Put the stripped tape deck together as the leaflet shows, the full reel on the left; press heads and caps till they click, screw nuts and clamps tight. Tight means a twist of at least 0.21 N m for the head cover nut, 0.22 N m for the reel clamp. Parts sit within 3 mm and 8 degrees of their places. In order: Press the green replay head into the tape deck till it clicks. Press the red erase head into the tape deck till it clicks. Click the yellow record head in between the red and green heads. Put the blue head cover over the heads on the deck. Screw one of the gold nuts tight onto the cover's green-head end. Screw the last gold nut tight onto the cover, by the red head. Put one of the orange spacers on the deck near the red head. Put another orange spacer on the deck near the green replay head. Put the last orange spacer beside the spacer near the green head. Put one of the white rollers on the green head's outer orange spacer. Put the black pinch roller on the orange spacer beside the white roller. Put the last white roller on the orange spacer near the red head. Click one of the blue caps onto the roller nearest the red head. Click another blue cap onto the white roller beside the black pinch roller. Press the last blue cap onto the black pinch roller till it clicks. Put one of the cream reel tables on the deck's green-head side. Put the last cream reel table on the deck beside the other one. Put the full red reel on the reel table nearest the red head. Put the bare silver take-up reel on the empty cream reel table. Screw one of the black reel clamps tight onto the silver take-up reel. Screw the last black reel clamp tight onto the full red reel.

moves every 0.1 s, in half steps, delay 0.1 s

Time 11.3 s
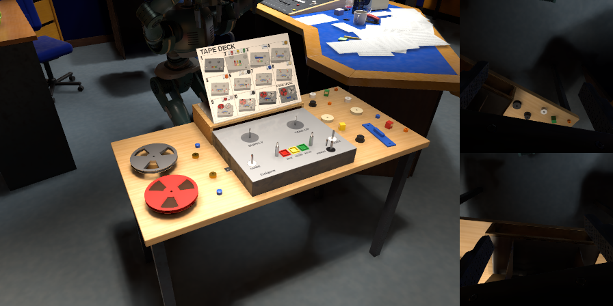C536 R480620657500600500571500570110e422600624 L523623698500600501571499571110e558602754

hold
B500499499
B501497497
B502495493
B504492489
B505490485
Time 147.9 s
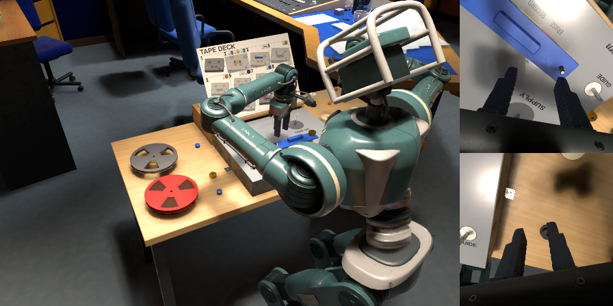C536 R616671568500600500556500583026e684639542 L543676514501600500451501413046e489627459

L414514477499430502500
L414516477500430500500
L414518477500430500500
L416520478500430500500
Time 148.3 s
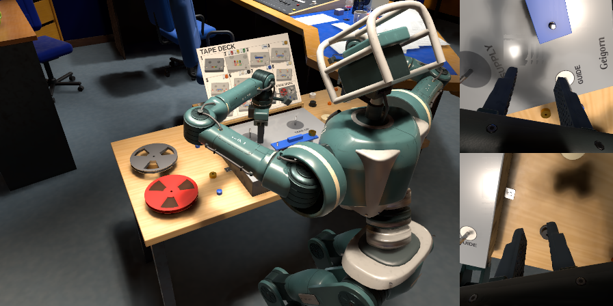C536 R616671568500600500556500583026e684639542 L525679509501600501501501400046e480628447

L416524478498430499500
L416534478497432501500
L414542477499432502500
L414548477500432500500
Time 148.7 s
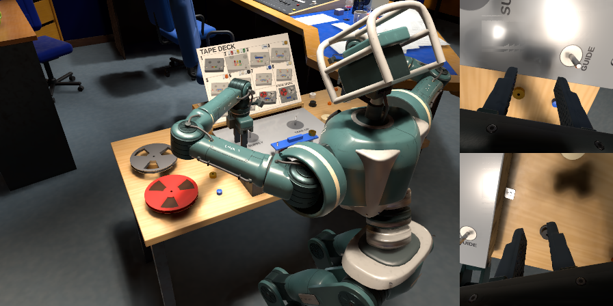C536 R616671568500600500556500583026e684639542 L507685504501600500550500413046e474632435

L416550478500432500500
L426548480500440500500e488516464
L443542486499452502500
L463534490501470503500
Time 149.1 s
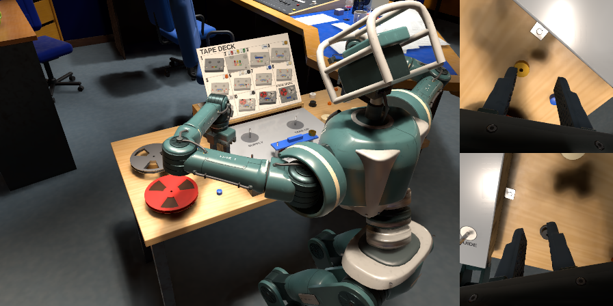C536 R616671568500600500556500583026e684639542 L491695500501600500583499445046e471636427

L480530496502484501500
L492518499500494500500
hold
hold
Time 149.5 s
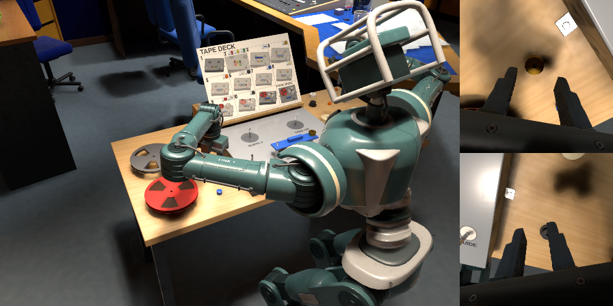C536 R616671568500600500556500583026e684639542 L487700499501600501589500455046e471638426

hold
L500510500
L499522502
L499538502
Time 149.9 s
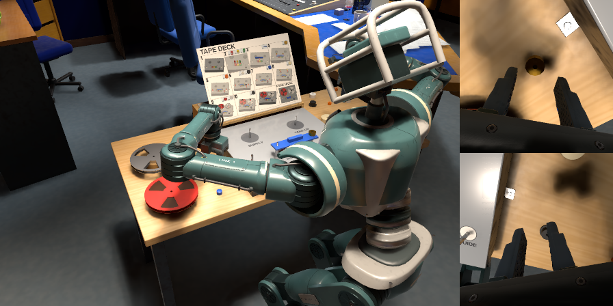C536 R616671568500600500556500583026e684639542 L487702499500600500589500454046e471639426

L499546502
L499542502
L499530502
L500516500
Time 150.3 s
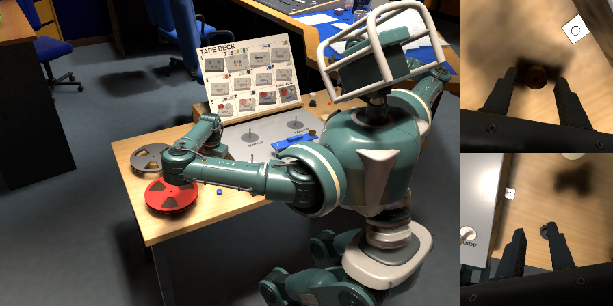C536 R616671568500600500556500583026e684639542 L486711499501600500589500454046e471643427

hold
hold
hold
L500498500500500500460
L500498500500500500460
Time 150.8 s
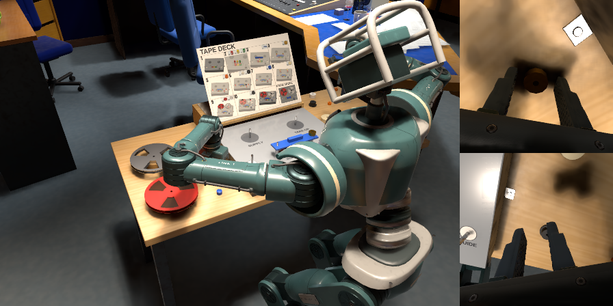C536 R616671568500600500556500583026e684639542 L486711499501600500589500454041e471643427

L500500500500500500460
hold
hold
hold
